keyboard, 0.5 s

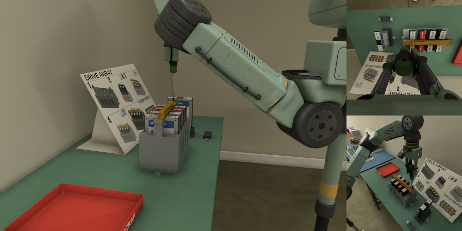R 0 56 966, 0 100 6, -22 6 -97, 31. Base. Camera 385, 0 27 96, 100 -1 0

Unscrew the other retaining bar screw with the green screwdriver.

> d1 s4 q64 l3 x30
